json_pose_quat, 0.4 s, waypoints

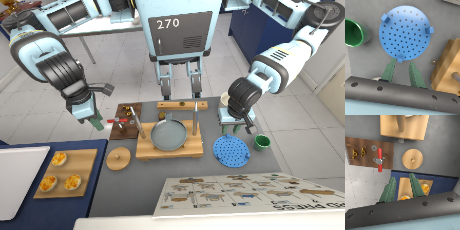R 494 -321 930, -1 -1 -100, 95 30 -1, 33. L 497 149 799, -1 0 -100, -6 -100 0, 33. Base. Camera 829 -61 1340, -63 -2 -77, 7 99 -8
{"right": {"position": [0.494, -0.321, 0.930], "rotation": [0.002, -0.591, -0.807, 0.005], "gripper": 0.033}, "left": {"position": [0.497, 0.149, 0.799], "rotation": [0.002, 1.000, -0.029, -0.004], "gripper": 0.033}, "base": [0.000, 0.000, 0.000]}

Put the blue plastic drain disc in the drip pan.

{"left": {"position": [0.494, 0.155, 0.758]}}
